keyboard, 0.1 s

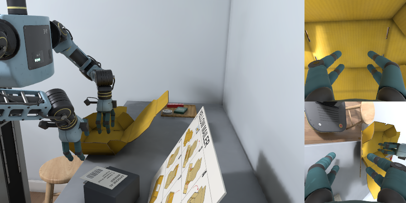R -238 380 803, 4 78 63, 5 -63 78, 70, tips 18 -53 133, 19 33 125, -19 33 125, -19 -50 133. L -199 442 1090, 1 100 0, 10 0 100, 59, tips 19 36 131, 19 -39 131, -19 -35 131, -19 38 132. Base. Camera 501, 0 28 96, 100 0 0

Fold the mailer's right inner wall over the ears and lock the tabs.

R> f12 s3 x1 thumb 0 5 0 ring 0 4 0 L> d2 r11 w12 thumb 0 1 0
